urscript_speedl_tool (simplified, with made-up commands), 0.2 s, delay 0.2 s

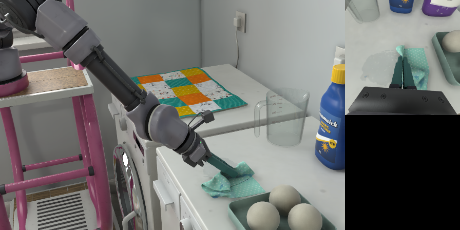R 126 570 868, 74 67 12, 16 0 -99, 2. Camera 1442, -2 42 91, 100 4 0

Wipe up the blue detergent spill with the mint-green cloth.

speedl(in_tool([-0.014, -0.133, -0.016, 0.00, 0.00, 0.00]), a=5)
rq_move(243)
